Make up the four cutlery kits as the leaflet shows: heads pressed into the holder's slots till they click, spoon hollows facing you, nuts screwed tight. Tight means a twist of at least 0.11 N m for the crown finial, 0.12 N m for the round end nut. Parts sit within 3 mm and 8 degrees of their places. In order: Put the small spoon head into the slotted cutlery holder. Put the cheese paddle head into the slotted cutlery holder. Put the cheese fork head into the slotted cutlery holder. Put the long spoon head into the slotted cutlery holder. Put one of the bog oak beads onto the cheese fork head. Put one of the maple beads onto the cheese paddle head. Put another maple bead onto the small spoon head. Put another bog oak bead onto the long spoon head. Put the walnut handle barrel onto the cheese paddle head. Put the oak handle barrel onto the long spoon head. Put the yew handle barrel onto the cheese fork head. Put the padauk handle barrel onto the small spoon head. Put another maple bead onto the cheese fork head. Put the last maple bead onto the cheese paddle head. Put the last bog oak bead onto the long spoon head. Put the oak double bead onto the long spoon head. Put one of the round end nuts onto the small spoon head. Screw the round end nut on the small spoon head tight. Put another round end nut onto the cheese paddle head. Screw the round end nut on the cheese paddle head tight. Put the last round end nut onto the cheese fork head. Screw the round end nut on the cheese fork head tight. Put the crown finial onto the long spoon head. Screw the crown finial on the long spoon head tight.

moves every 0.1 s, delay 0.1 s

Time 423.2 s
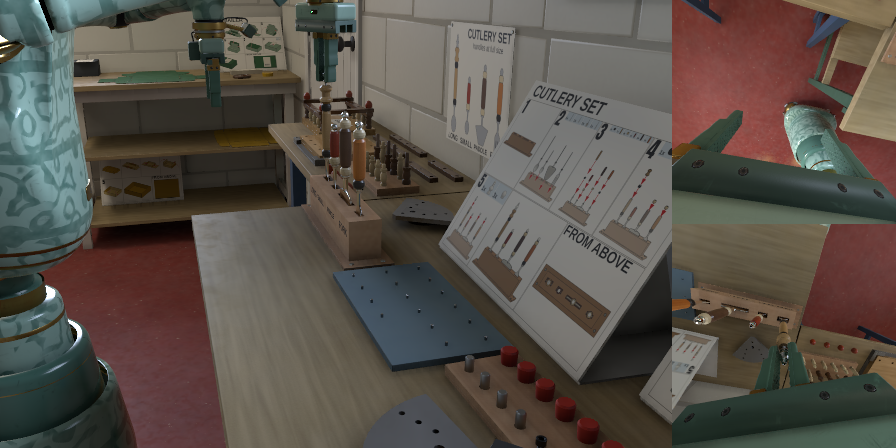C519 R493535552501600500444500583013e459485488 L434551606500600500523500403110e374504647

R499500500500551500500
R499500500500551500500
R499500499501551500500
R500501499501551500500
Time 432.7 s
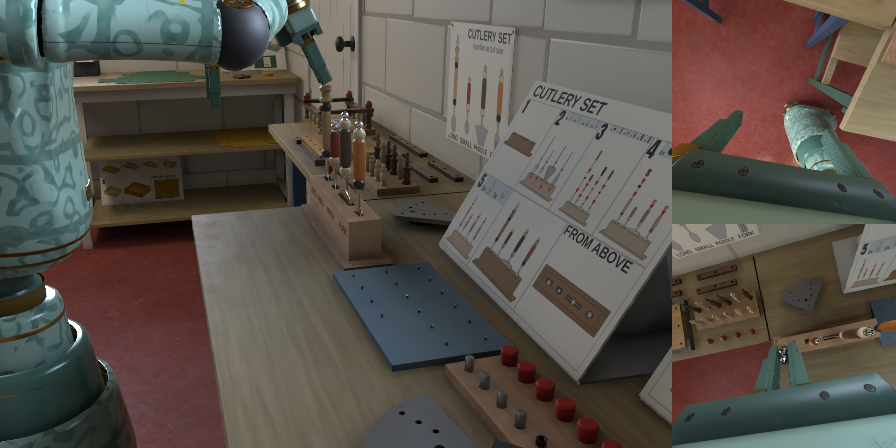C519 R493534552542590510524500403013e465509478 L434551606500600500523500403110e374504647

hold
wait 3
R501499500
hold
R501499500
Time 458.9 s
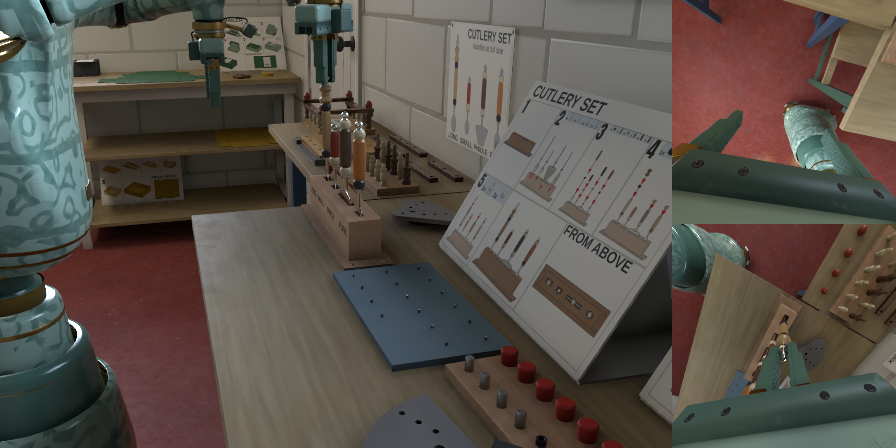C519 R493535552501600500565499576013e457480488 L434551606500600500523500403110e374504647

R499500500500509501500
hold
R500500500500500500500
R500500500500499500510
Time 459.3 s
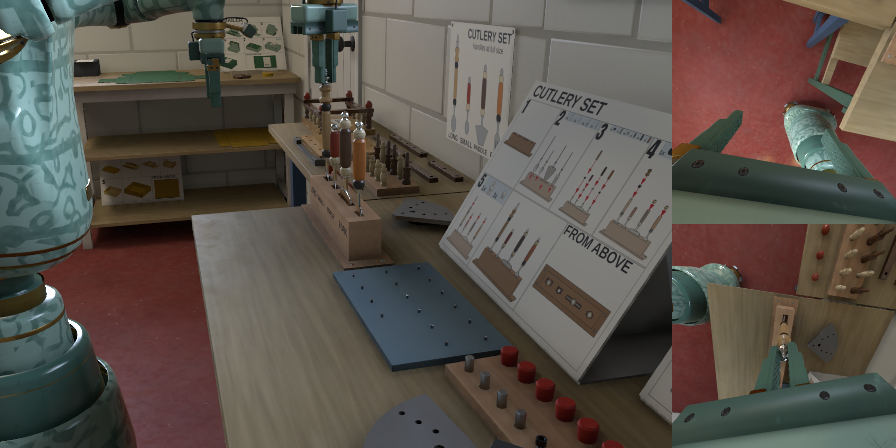C519 R493535552501600500582499557013e457479489 L434551606500600500523500403110e374504647

R499500500500497500500
R499500500500491500500
R500500500500473500500e505514497
R500500499500456500500
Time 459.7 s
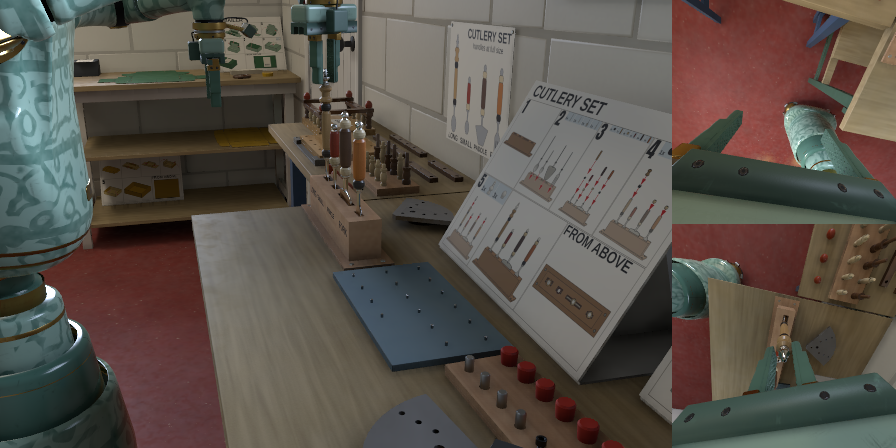C519 R493535552501600500574500567023e457480489 L434551606500600500523500403110e374504647

R501500499500448499500
R500499499500446499500
R499499500500446500500
R500499500500447500500
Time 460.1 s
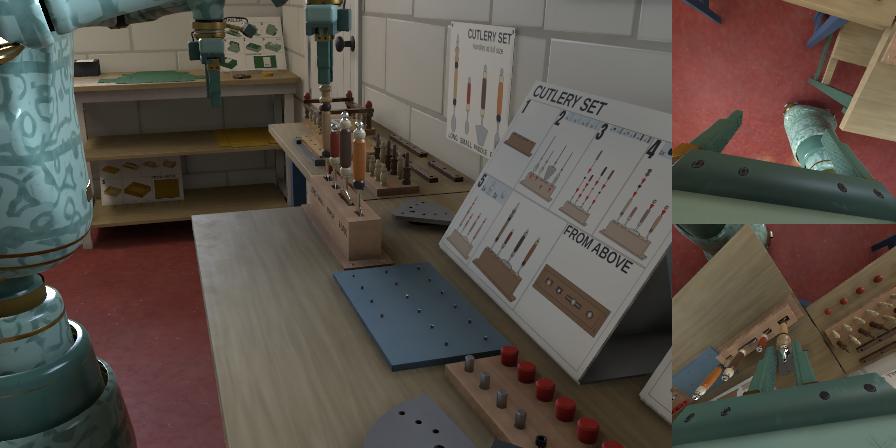C519 R493535552501600500505500600023e459486487 L434551606500600500523500403110e374504647

R500500500500447500500
R499500499500446500500
R499500500500446499500
R500500500500447499500
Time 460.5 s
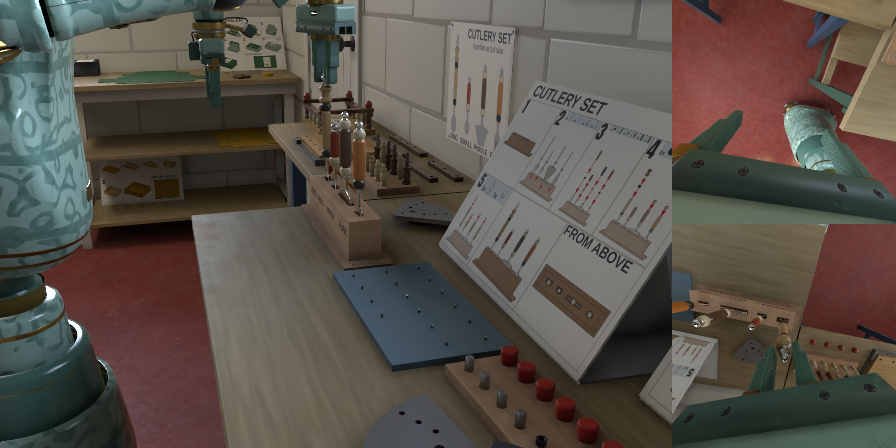C519 R493535552500600501430500571023e460490488 L434551606500600500523500403110e374504647

R500500500500447499500
R500499500500446499500
R499499499499447500500e498503501
R499500499499447500500
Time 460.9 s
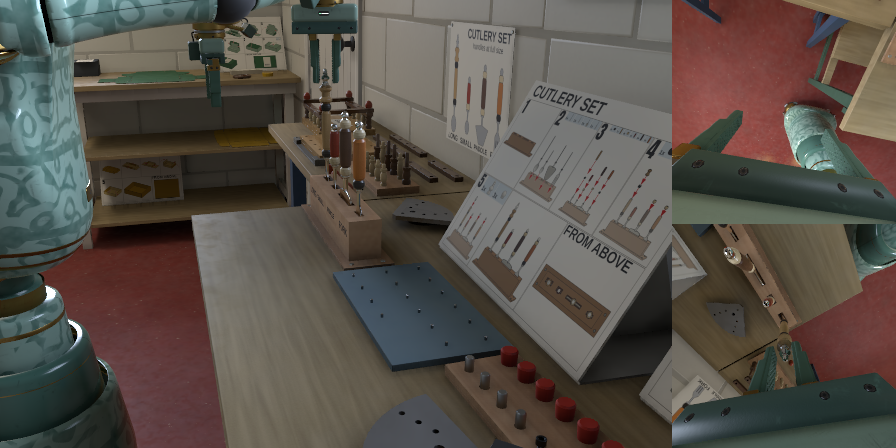C519 R493535552500600501400500497023e460495488 L434551606500600500523500403110e374504647

R499500500500446499500
R500500500500447499500
R501499500500447499500
R499499500500447500500
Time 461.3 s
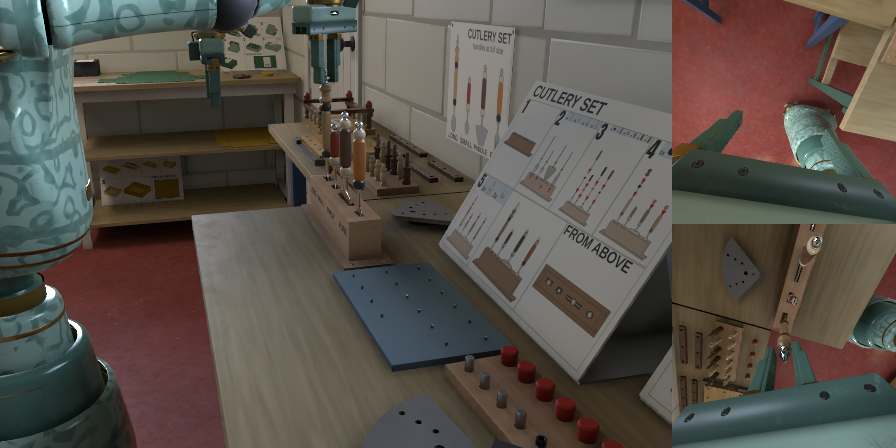C519 R493535552500600500434501424023e460497489 L434551606500600500523500403110e374504647

R499499500499447500500
R500500500500447499500
R500500500500447499500e500505501
R500500499500447499500e501501499
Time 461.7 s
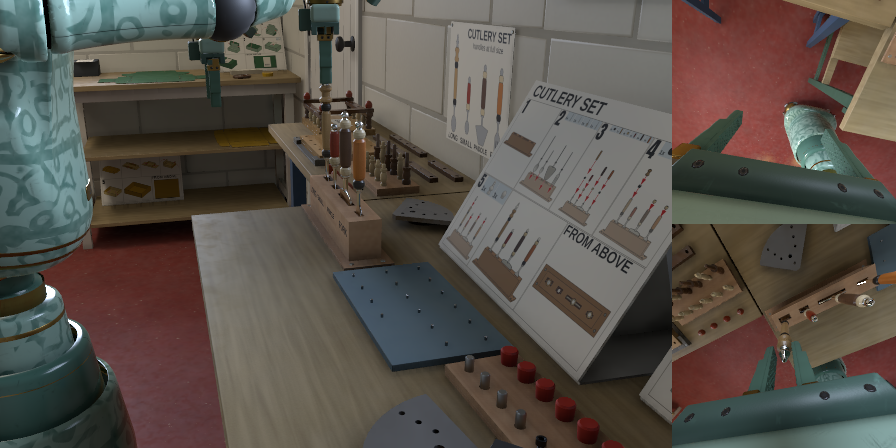C519 R493535552500600501511500401023e459501491 L434551606500600500523500403110e374504647

R499499500500447500500
R499499500500446500500e500499500
R499499500500446499500
R500499499500447499500e502497498
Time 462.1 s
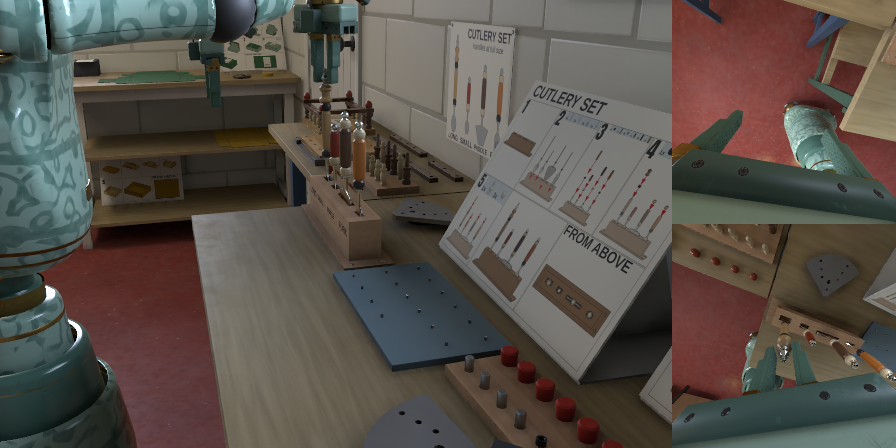C519 R493535552501600500580500440023e459501491 L434551606500600500523500403110e374504647

R500500499500447500500
R500499499500451500500
R499500500500469500500
hold
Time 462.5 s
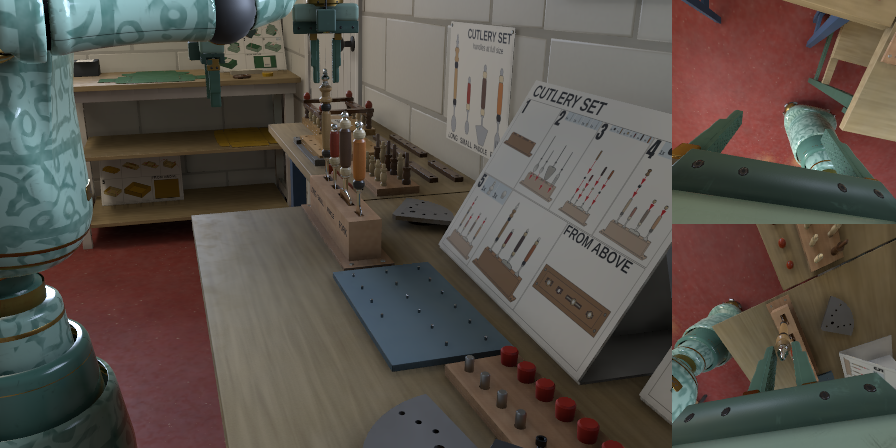C519 R493535552500600501599500511023e459502491 L434551606500600500523500403110e374504647

hold
R500499500500500500500
hold
hold
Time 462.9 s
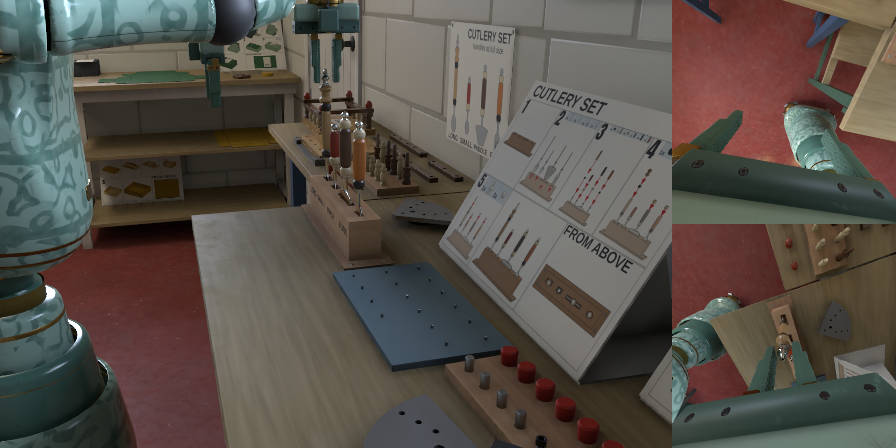C519 R493535552500600501599500515023e459502492 L434551606500600500523500403110e374504647

R499500499500504500478
R499500499500523500500
R499499500500544500500
R500499500500553500500
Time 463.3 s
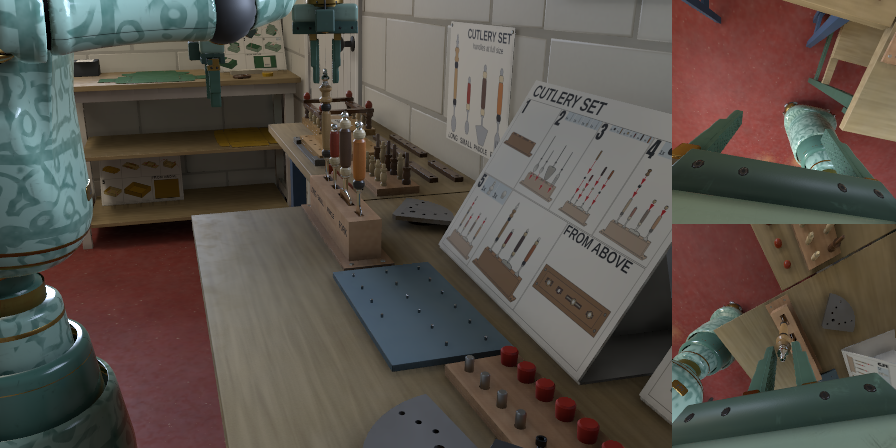C519 R493535552501600500599500490023e459502491 L434551606500600500523500403110e374504647

R499499500500553500500
R499500499500553500500
R499500500501554500500
R500500500501554501500
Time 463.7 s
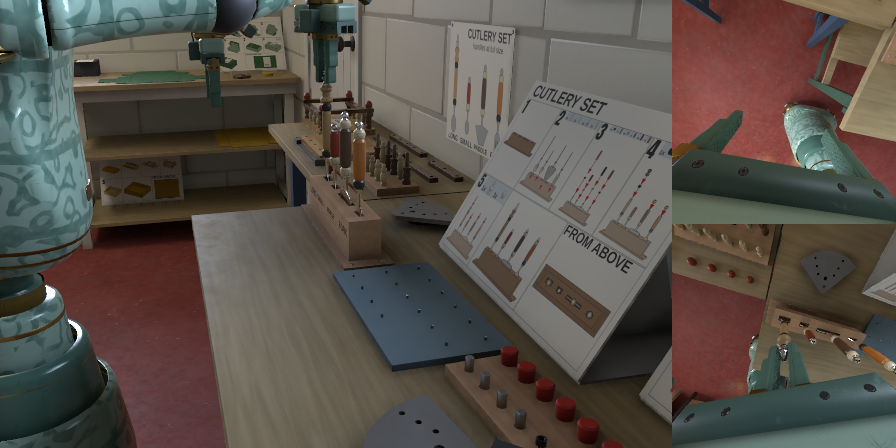C519 R493535552501600500560499420013e460498490 L434551606500600500523500403110e374504647

R500500500500554501500
R499501500500554500500
R499501500500553500500
R499500500501553501500
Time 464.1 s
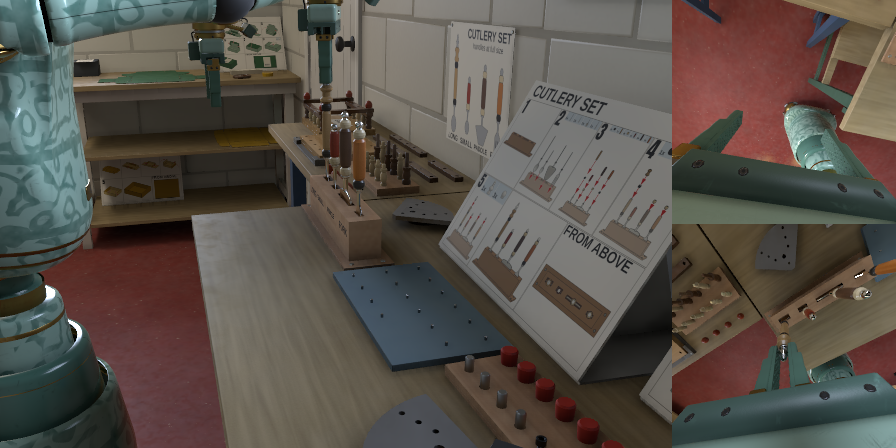C519 R493535552501600500481500402013e460495489 L434551606500600500523500403110e374504647

R499500500501554501500
R500501500500554500500
R500501499500554500500
R500500499500554501500
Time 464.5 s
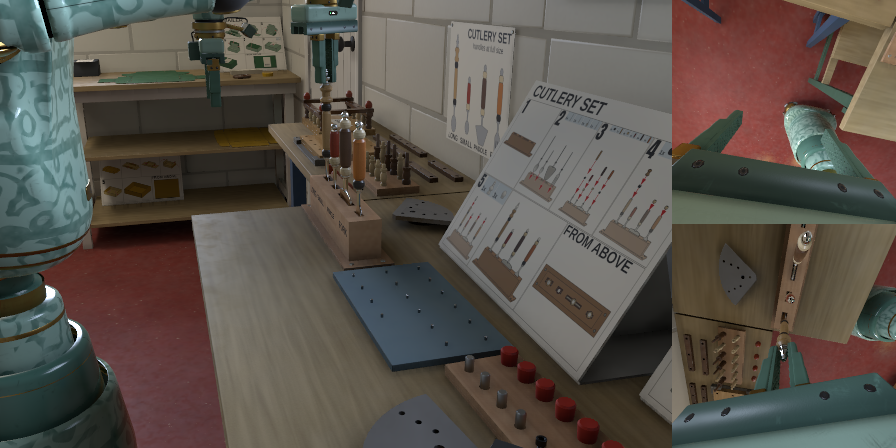C519 R493535552501600501415501447013e460491488 L434551606500600500523500403110e374504647

R500500499500554501500
R499501500500554501500
R499501500500554501500
R499500500500554501500
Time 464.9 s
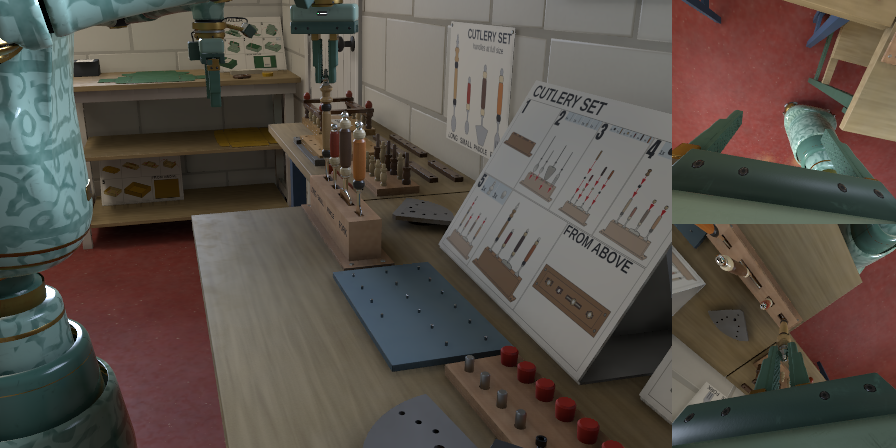C519 R493535552501600500404501527013e460488487 L434551606500600500523500403110e374504647

R499500500500551501500
R499500500500539500500
R499500500500526500500
R500501499500519500500
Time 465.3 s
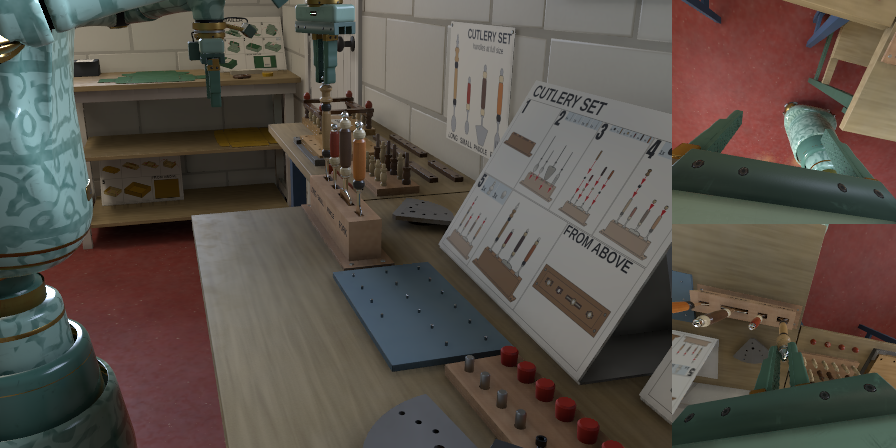C519 R493535552501600500441500581013e459485488 L434551606500600500523500403110e374504647

R500499500500494500500
hold
hold
hold
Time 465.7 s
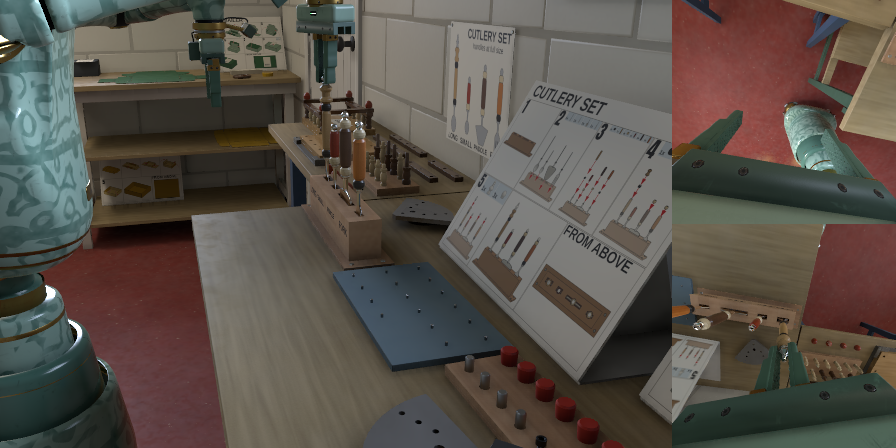C519 R493535552500600500440500580013e459485488 L434551606500600500523500403110e374504647

hold
R499499500500496499510
R499499500500491499500
R500500499500475500500
R500500499500459500500
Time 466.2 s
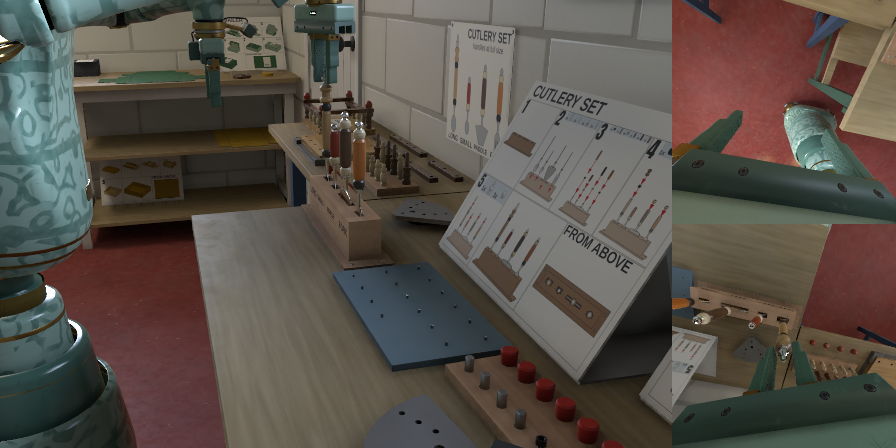C519 R493535552501600500431501573023e459485488 L434551606500600500523500403110e374504647

R500500499500452500500
R500499500500450500500
R500499500500451500500
R499500500500451499500e502505501
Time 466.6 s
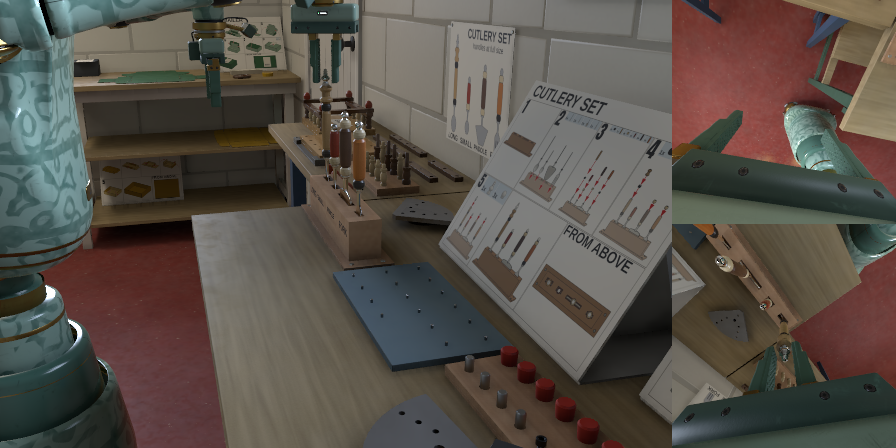C519 R493535552500600500400500508023e460489488 L434551606500600500523500403110e374504647

R499500500500451499500
R500499499499451499500
R500499499500451500500
R499500500500450500500
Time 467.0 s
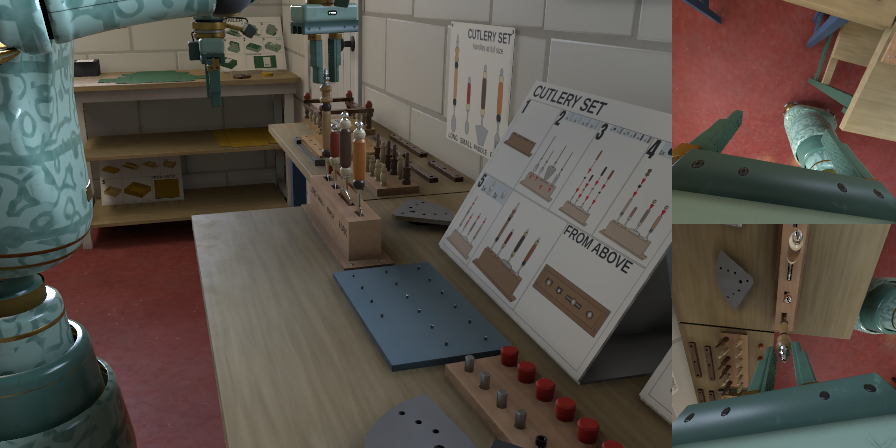C519 R493535552501600500428501430023e460493488 L434551606500600500523500403110e374504647

R499500500500451499500
R500499500500451499500
R500500499499451500500
R500500500499451500500
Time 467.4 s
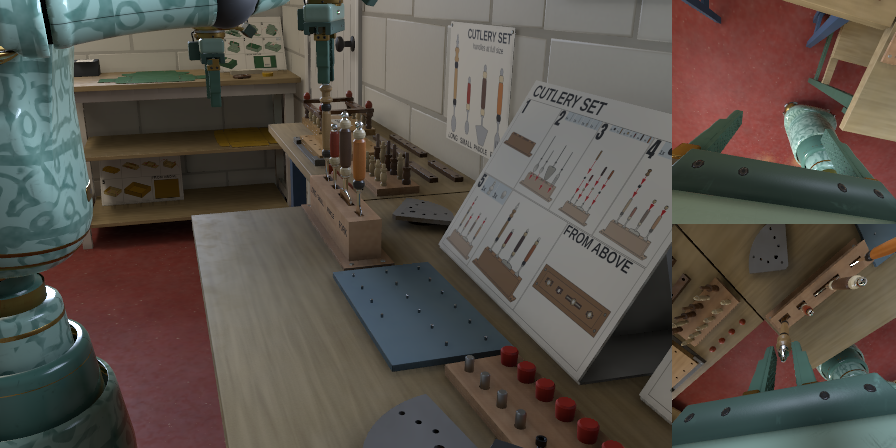C519 R493535552501600500487500401023e460496489 L434551606500600500523500403110e374504647

R499500500500451499500
R500499499500451499500e500505500
R500499499500451500500
R499499500500452500500
